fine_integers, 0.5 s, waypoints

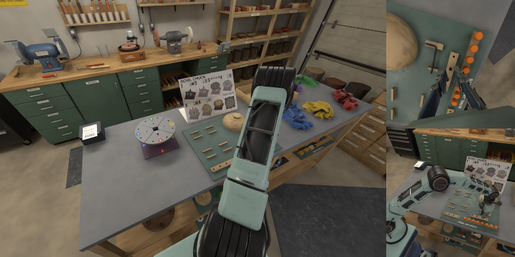R 400 -493 72, 0 1 -100, -86 -52 0, 24. Base. Camera -5 99 716, 66 -31 -68, -43 -90 0
40036,-49337,7223,-27328,15393,41,2361,0,0,0

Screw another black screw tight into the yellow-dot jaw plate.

40151,-49350,5052,-27326,15406,20,2362,4,-5,-2
